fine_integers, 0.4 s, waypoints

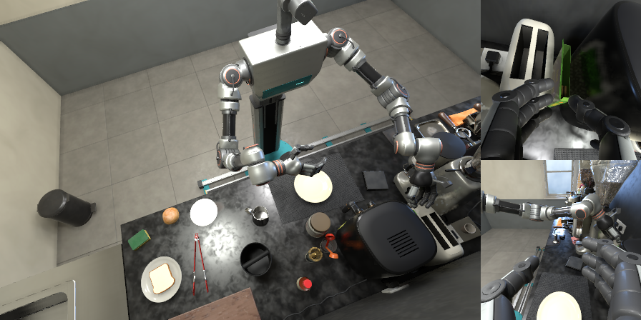R 565 -94 1347, -5 97 -22, 100 7 6, 58, tips 0 -39 145, 23 37 146, 0 37 146, -23 37 146. L 840 258 1161, 66 -21 -72, -5 -97 24, 20, tips 0 19 144, 23 -18 146, 0 -18 146, -23 -18 146. Base. Camera 903 -435 2172, -46 8 -88, 34 94 -9
56501,-9432,134723,-12879,-14486,-11010,5816,0,-3895,14512,2303,3691,14646,0,3691,14646,-2303,3691,14646,83999,25766,116090,27038,634,10290,1985,0,1931,14446,2303,-1823,14622,0,-1824,14615,-2303,-1826,14616,0,0,0

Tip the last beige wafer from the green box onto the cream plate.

56524,-9443,134685,-12879,-14483,-11010,5788,0,-3859,14511,2303,3639,14659,0,3639,14659,-2303,3639,14659,87686,24694,112096,27058,749,10295,2009,0,1994,14464,2303,-1866,14635,0,-1843,14611,-2303,-1763,14639,-1,-6,2
